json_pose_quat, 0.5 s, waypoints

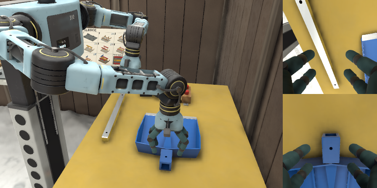R 567 -201 923, 0 0 -100, -99 -12 0, 62, tips 19 -39 131, 19 39 131, -19 39 131, -19 -39 131. L 330 87 981, -12 -14 -98, 99 -13 -10, 49, tips 19 33 131, 19 -32 131, -19 -32 131, -19 33 131. Base. Camera 659 -786 1409, -26 85 -45, 96 29 0
{"right": {"position": [0.567, -0.201, 0.923], "rotation": [0.000, -0.750, 0.662, -0.001], "gripper": 0.062, "thumb": [0.019, -0.039, 0.131], "index": [0.019, 0.039, 0.131], "middle": [-0.019, 0.039, 0.131], "ring": [-0.019, -0.039, 0.131]}, "left": {"position": [0.330, 0.087, 0.981], "rotation": [0.016, 0.744, 0.661, -0.092], "gripper": 0.049, "thumb": [0.019, 0.033, 0.131], "index": [0.019, -0.032, 0.131], "middle": [-0.019, -0.032, 0.131], "ring": [-0.019, 0.033, 0.131]}, "base": [0.000, 0.000, 0.000]}

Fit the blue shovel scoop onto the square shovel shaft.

{"left": {"position": [0.292, 0.034, 0.939], "rotation": [-0.001, 0.641, 0.768, 0.000], "index": [0.019, -0.033, 0.131], "middle": [-0.019, -0.033, 0.131]}}
